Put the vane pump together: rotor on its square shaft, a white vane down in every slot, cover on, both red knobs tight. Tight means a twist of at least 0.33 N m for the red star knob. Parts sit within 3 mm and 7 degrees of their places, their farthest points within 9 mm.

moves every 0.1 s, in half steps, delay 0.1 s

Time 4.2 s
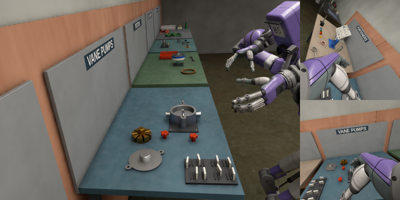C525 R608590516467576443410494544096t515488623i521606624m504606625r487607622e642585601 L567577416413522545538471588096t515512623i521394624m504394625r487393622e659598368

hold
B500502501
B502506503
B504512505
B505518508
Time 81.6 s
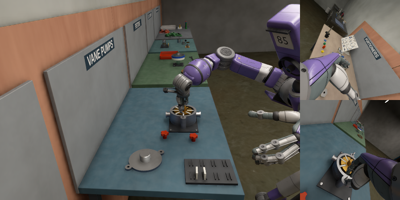C525 R534643514503600502510497599014t515532625i524561625m506561626r490540566e590580529 L556577357408522532526471592096t515512623i521394624m504394625r487393622e654598322

R503508419498460502500
R503508419498460502500
R503508421498460500500
R503508421498462500500
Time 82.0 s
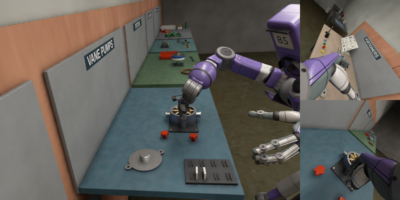C525 R535645497501600502481498598014t515532625i524561625m506561626r490540566e588579524 L556577357408522532526471592096t515512623i521394624m504394625r487393622e654598322

R503508421498462500500e489492466
R503508419500460500500
R503506421500460500500
R503508417498460500500
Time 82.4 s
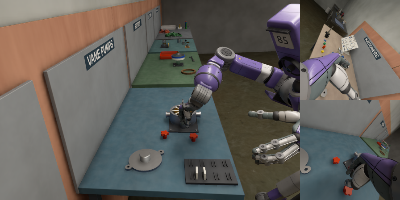C525 R536646480501600502455498589014t515532625i524561625m506561626r490540566e585578517 L556577357408522532526471592096t515512623i521394624m504394625r487393622e654597322

R503508419498460500500
R503508421498460502500
R503508421498460502500
R503508421498460500500
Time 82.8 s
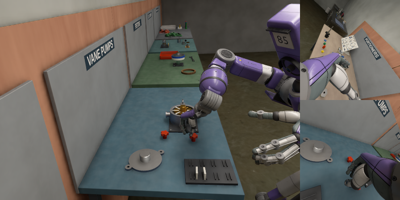C525 R536648464500600502431499573014t515532625i524561625m506561626r490540566e583579510 L556577357408522532525471592096t515512623i521394624m504394625r487393622e654597322

R503510419498460500500
R501510419498460500500
R501512421498460502500
R502514423498462502500
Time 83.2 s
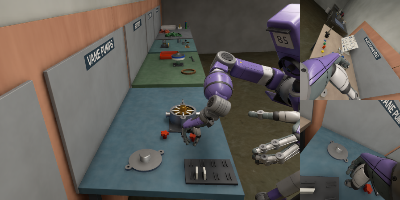C525 R536650447500600501413500550014t515532625i524561625m506561626r490540566e581581502 L556577357408522532525471592096t515512623i521394624m504394625r487393622e654597322

R504516424498462500500
R503518430498464500500
R500520437498468500500
R502524452498476502500e491534482
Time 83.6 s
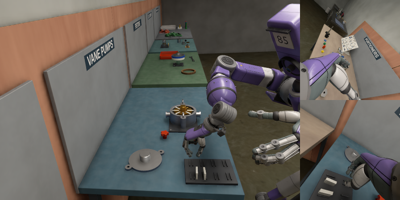C525 R537653432500600501403500526014t515532625i524561625m506561626r490540566e580584495 L556577357408522532526471592096t515512623i521394624m504394625r487393622e654597322

R502524466500486502500e489544490
R502524478500492500500e491542492
R500518488e493534495
R499512494e497528504
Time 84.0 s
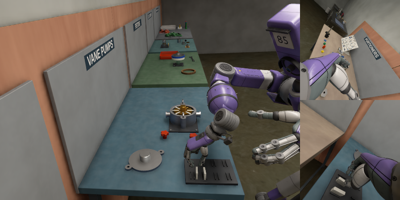C525 R537658425500600501401500516014t515532625i524561625m506561626r490540566e578592493 L556577357408522532526471592096t515512623i521394624m504394625r487393622e654598322

Re497518504
hold
hold
hold
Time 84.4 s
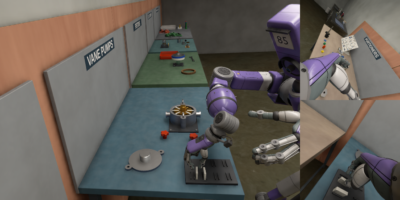C525 R537659425500600500401500516014t515532625i524561625m506561626r490540566e578595493 L556577357408522532526471592096t515512623i521394624m504394625r487393622e654598322

R500510502e499512506
R500518502500502500500e497522504
R500526502e497532506
R500524500t500503500i500498500m500496500e497532504
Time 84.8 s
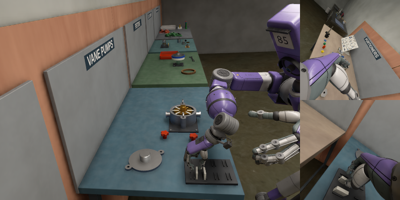C525 R537662425500600500401500517014t515532625i524561625m506561626r490540566e577598494 L556577357408522532526471592096t515512623i521394624m504394625r487393622e654598322

R500518500t500506500i500495500m500494500e499526506
R500512500m500494500e499520504
R502504500t500505500i500495500m500494500e499518504
Rt500500499i500495500m500499499e499518504
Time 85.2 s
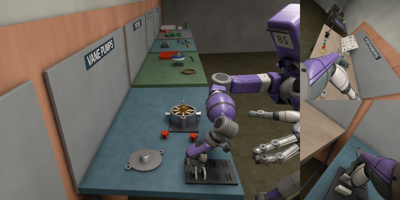C525 R537665425500600500401500517005t515536625i524557626m506556626r490540566e577603494 L556577357408522532526471592096t515512623i521394624m504394625r487393622e654598322

hold
Rt500507498i499499499m500496498r500500499
Rt501512497i499499498m500495498r500500497
R502500498i499499499
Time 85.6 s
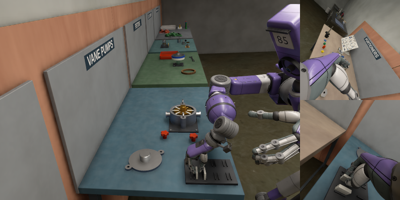C525 R537665425500600500401500517004t515536625i524556625m506555626r490540565e577604495 L556577357408522532526471592096t515512623i521394624m504394625r487393622e654598322

R502498500t500509498i499497499r500500497
R501486504i499495499r500500497
R499472516m499495498
R503458543500506500500r500500497
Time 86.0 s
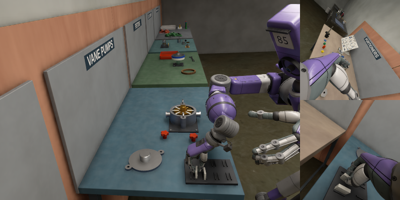C525 R537662426500600500401500517004t515537625i523556626m506555626r490540561e577603496 L556577357408522532526471592096t515512623i521394624m504394625r487393622e654598322

R507450570500512500500
R507454592502516500500
R509462607502518500500r500501498
R510472613502518500500
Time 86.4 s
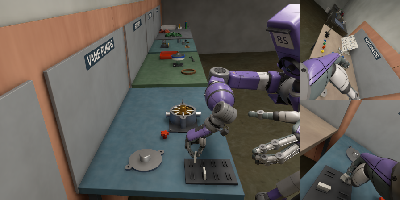C525 R539653444499600501404499527003t515537625i523556626m506555626r490541559e579597511 L556577357408522532526471592096t515512623i521394624m504394625r487393622e654598322

R510474615502518500500
R510474615504520499500
R510474611502520498500
R510474613502520500500
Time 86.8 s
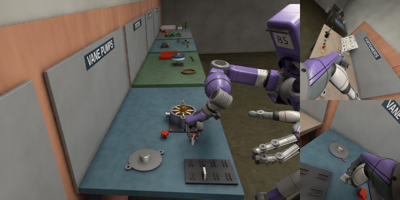C525 R541648467499600502408499540003t515537625i523556626m506555626r490541558e586594529 L556577357408522533526471592096t515512623i521394624m504394625r487393622e654598322

R510476611502518500500
R510476615504518501500
R510476613504518499500
R508476611504518499500
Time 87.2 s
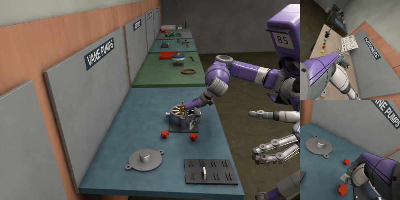C525 R543643491499600504414498551003t515537625i523556626m506555626r490541558e597592545 L556577357408522533526471592096t515512623i521394624m504394625r487393622e654598322

R508474611502520500500
R510474613502520500500
R510476613502520500500
R510474615504520501500
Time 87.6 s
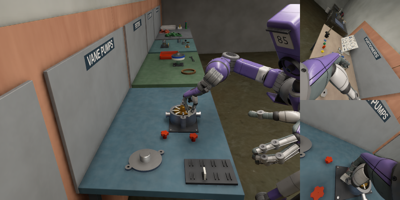C525 R545638514500600505422497563003t515537625i523556626m506555626r490541558e610592557 L556577357408522533526471592096t515512623i521394624m504394625r487393622e654598322

R508476611504518501500
R508476611502518500500e561496534
R508478611502518500500t500509497m500496499r500501500e558498530
R509494605502520500500
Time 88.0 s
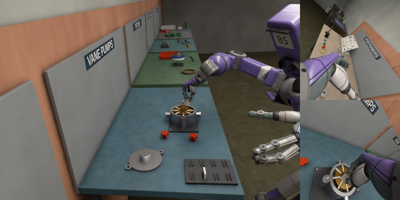C525 R547633537500600506431496572003t515537625i523556626m506555626r490542557e623593565 L556577357408522532526471592096t515512623i521394624m504394625r487393622e654598322

R510516591504518501500
R506542564504516501500
R503558531502510500500
R500552510500506500500
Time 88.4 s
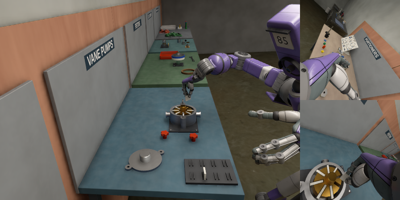C525 R549640551501600508439494579003t515537625i523556626m506555627r490542557e628597568 L556577357408522532526471592096t515512623i521394624m504394625r487393622e654598322

R499534504
R500516502
R500506500
hold
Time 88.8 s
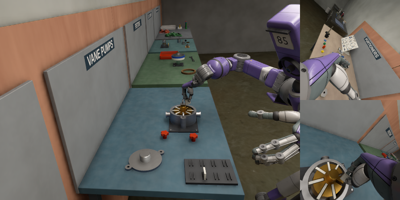C525 R549644551501600507440494580003t515537625i523556626m506555627r490542557e628598568 L556577357408522532526471592096t515512623i521394624m504394625r487393622e654598322

hold
hold
R500508498502498500500
R501516496502496498500
R501522496503494496500
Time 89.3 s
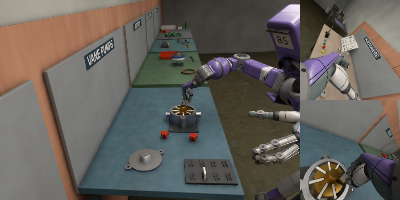C525 R549646551501600508439494579003t515537625i523556626m506555627r490542557e628599568 L556577357408522532526471592096t515512623i521394624m504394625r487393622e654598322

R501522496501494496500
R500520498
R500514498
R502512500497500504500
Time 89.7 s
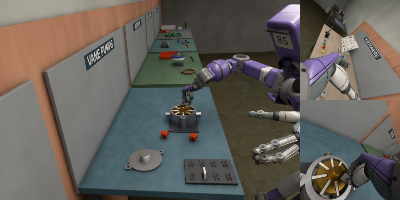C525 R549650550502600509437495577003t515537625i523556626m506555627r490542557e628600568 L556577357408522532526471592096t515512623i521394624m504394625r487393622e654598322

R502512500497500506500
R502512502497498506500
R502512502497498506500
hold
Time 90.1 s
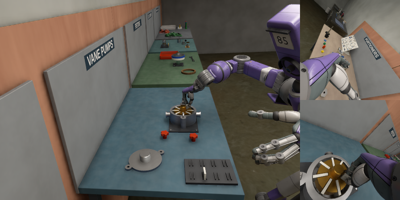C525 R549652550499600507436494577003t515537625i523556626m506555627r490542557e630601569 L556577357408522532526471592096t515512623i521394624m504394625r487393622e654598322

R500504500498500502500
hold
hold
R500502500t500506498i500497498m500496498
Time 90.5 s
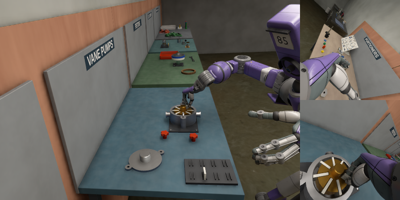C525 R549653550498600506436494577003t515537625i523556626m506555627r490542557e631602569 L556577357408522532526471592096t515512623i521394624m504394625r487393622e654598322

R500506502t500502499i500499499m500499499
R500508502t500499500i500501500m500501500
R500506500500498500500t500499500i500502501m500502500
R500486498t500498500i500502500m500502500
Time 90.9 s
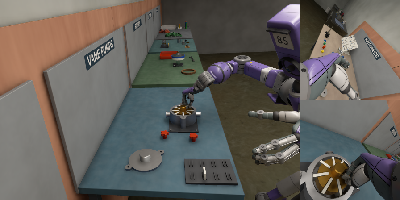C525 R549654551498600506436494577006t515535625i524557626m506557627r490542557e631602569 L556577357408522532526471592096t515512623i521394624m504394625r487393622e654598322

R501464494500498500500t500498500i500503500m500503500
R499436480500494500500t500496500i500504500m500506500r500500501
R498420461500488500500t500497500m500504499r500499505e489468492
R496432435500484498500t500499500r500498506
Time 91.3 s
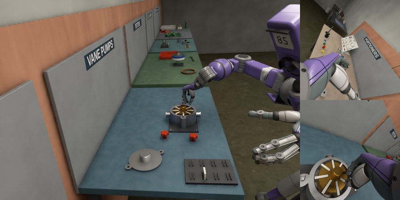C525 R549643547497600506433494574014t515532625i524561626m506562626r490542559e630598569 L556577357408522532526471592096t515512623i521394624m504394625r487393622e654598322

R498460413498482498500r500499505
R497490396498480498500r500499504
R498508390498480498500m500499500
R496518388498480498500
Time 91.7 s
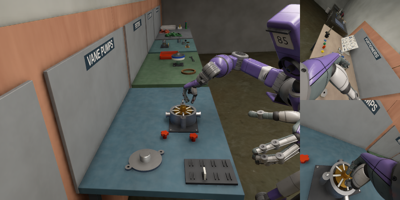C525 R548638527498600505423495564014t515532625i524562626m506562625r490540565e620595564 L556577357408522532525471592096t515512623i521394624m504394625r487393622e654598322

R496518388498482500500i500499500e439488464
R498520388498482500500
R498518388498480500500
R498518390498480498500
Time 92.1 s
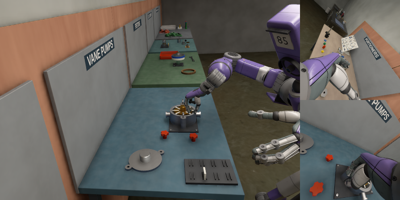C525 R548642504498600504415496553014t515532625i524561626m506561625r490540566e607593555 L556577357408522532525471592096t515512623i521394624m504394625r487393622e654598322

R496518388498482498500
R496518390498482500500
R496520386498480500500e441500430
R498518388498480500500e445500424
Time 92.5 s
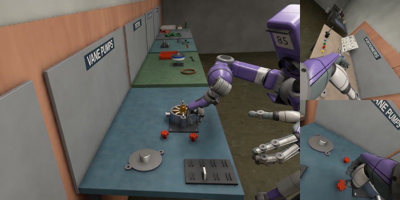C525 R547646480498600503409497541014t515532625i524561626m506561625r490540566e593593541 L556577357408522532525471592096t515512623i521394624m504394625r487393622e654598322

R498518388498480500500e450502423
R498520390498482500500
R495518392498482500500
R496520388498480500500
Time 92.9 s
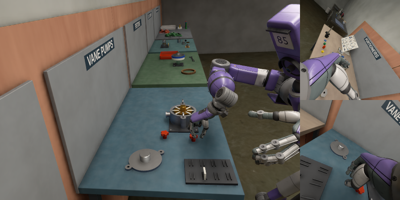C525 R546650458499600502404498528014t515532625i524561626m506561625r490540566e584595524 L556577357408522532525471592096t515512623i521394624m504394625r487393622e654598322

R496520388498480500500
R497522392498480500500
R497524396498482500500
R499526409498486500500
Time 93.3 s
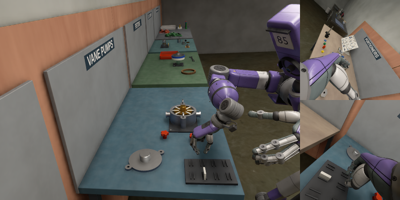C525 R545654435500600501401499515014t515532625i524561626m506561625r490540566e578598506 L556577357408522532525471592096t515512623i521394624m504394625r487393622e654598322

R498526427498490500500
R500520453498494500500
R500514476
R499508492
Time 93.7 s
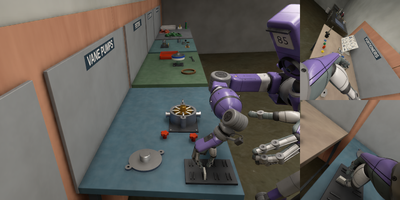C525 R545659424500600500401500510014t515532625i524561626m506561625r490540566e577601497 L556577357408522532526471592096t515512623i521394624m504394625r487393622e654598322

hold
hold
R500500500
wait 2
R500508502
R500516502
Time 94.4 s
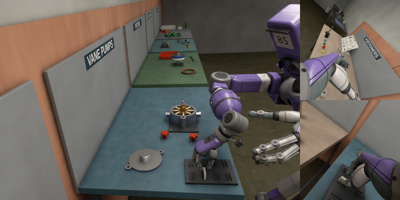C525 R545660424500600500401500510014t515532625i524561626m506561625r490540566e577601496 L556577357408522532526471592096t515512623i521394624m504394625r487393622e654598322

R500522502
R500524500t500504500i500496500m500497500
R500518500t500506500i500493500m500495500
R500510500t500506500m500495500
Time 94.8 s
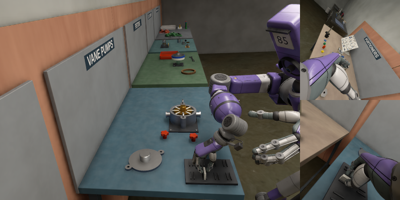C525 R545664424500600500401500510008t515535625i524558626m506559626r490540566e577604496 L556577357408522532526471592096t515512623i521394624m504394625r487393622e654598322

R500504500t500506500i500493500m500494500
Rt500501499i500498499m500497500
Rt500507498i499495498m500498499
Rt501511496i498494497m500497497r500500497
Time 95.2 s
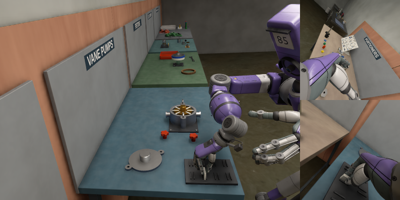C525 R545664424500600500401500510004t515535625i524553627m506555626r490540566e577604496 L556577357408522532526471592096t515512623i521394624m504394625r487393622e654598322

Ri499497498m500498498
Rt502511497i499498498r500500497
R500498500i499498498r500500497
R499488506
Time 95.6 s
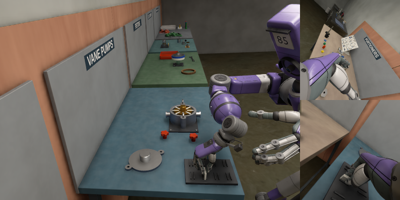C525 R545664424500600500401500510003t515535625i523553626m507555625r490540562e577604496 L556577357408522532526471592096t515512623i521394624m504394625r487393622e654598322

R499474518i500498498r500500497
R499456544
R498448573
R496454597502502500500i499498498r500501499
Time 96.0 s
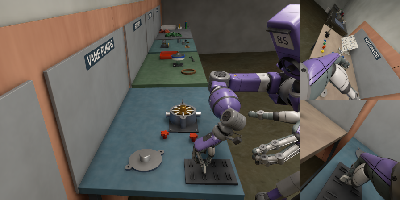C525 R545657432500600500401500510003t514536625i524553626m507556625r490540559e578599505 L556577357408522532526471592096t515512623i521394624m504394625r487393622e654598322

R494466609
R496472613502502500500
R497474617502504502500i500498498r500501499
R497474615
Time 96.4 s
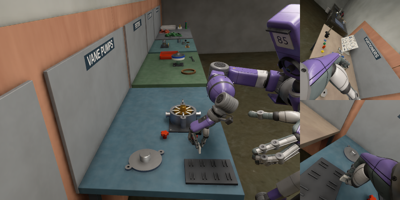C525 R544650455498600501401498512003t514536625i523553626m507556625r490541558e584595526 L556577357408522533526471592096t515512623i521394624m504394625r487393622e654598322

R495474617502502500500
R495476615502502500500
R495476615502504500500
R495476615502504500500
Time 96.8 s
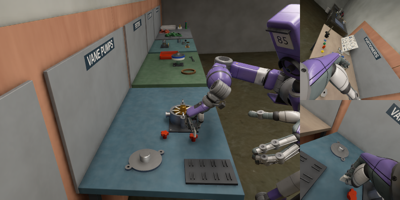C525 R543645479497600502401497514003t514536625i524552626m507556625r490542558e597594546 L556577357408522533526471592096t515512623i521394624m504394625r487393622e654598322

R495476615502502500500e575496573
R495476615502502500500t504511497i499498498e578494565
R495476617502504502500
R497476617502504502500
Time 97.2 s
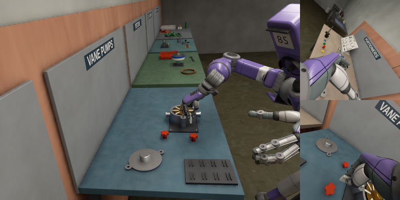C525 R543641503497600503401497516003t514536625i524552626m507556625r490542558e613594560 L556577357408522532526471592096t515512623i521394624m504394625r487393622e654598322

R495474615504504503500
R495476615
R495476615502502500500
R495474615502504500500
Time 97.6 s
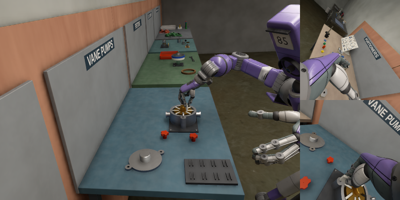C525 R542635526496600504402495518003t514536625i524553626m507556625r490542558e627596567 L556577357408522532526471592096t515512623i521394624m504394625r487393622e654598322

R495476615502504502500e552506519
R496490609e544502513
R498508599502502502500
R499538571
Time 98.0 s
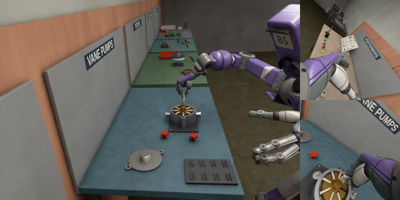C525 R541633549495600505402494519003t514536625i524553626m507556625r490542558e637598570 L556577357408522532526471592096t515512623i521394624m504394625r487393622e654598322

R499560546502504500500
R499558520
R499540506
R500518498
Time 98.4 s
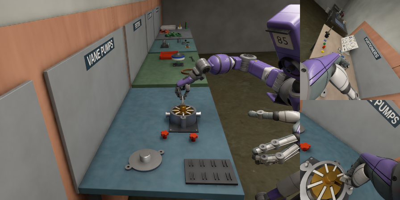C525 R541643555495600506402494521003t514536625i524553626m507556625r490542558e639601571 L556577357408522532526471592096t515512623i521394624m504394625r487393622e654598322

R500506498
hold
hold
R500500500
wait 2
R500506500500504498500
R500514500498508498500
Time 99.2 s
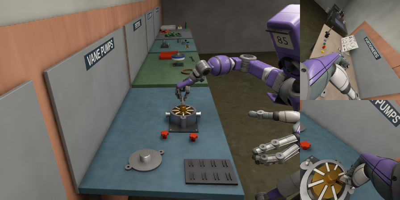C525 R541644555495600506402494521003t514536625i524553626m507556625r490542558e639601571 L556577357408522532526471592096t515512623i521394624m504394625r487393622e654598322

R500522498499510496500
R500522500499510496500
R500518500498506498500
R500514500
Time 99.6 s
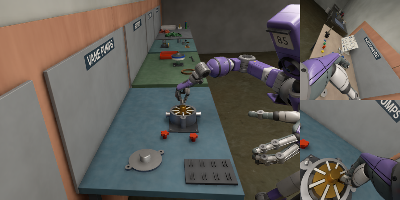C525 R541648555498600505404497528003t514536625i524553626m507556625r490542558e637602571 L556577357408522532526471592096t515512623i521394624m504394625r487393622e654598322

R500514500496500499500
R500512500494500501500
R500512502492500501500
R500512502494500501500
